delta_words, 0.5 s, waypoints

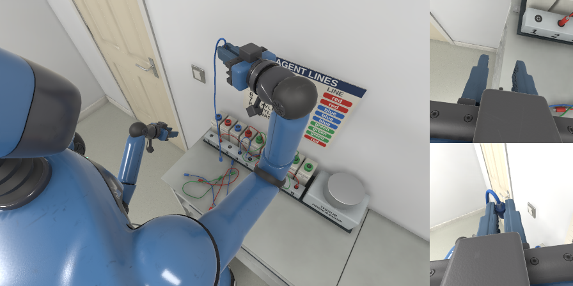R 7 304 475, -52 11 85, 85 0 52, 12. L -267 860 673, 41 74 53, 78 0 -62, 34. Base. Camera 1065, -5 82 57, 100 6 0

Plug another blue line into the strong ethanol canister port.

R away 1 tipaway 0 close 12 L right 0 B500500500
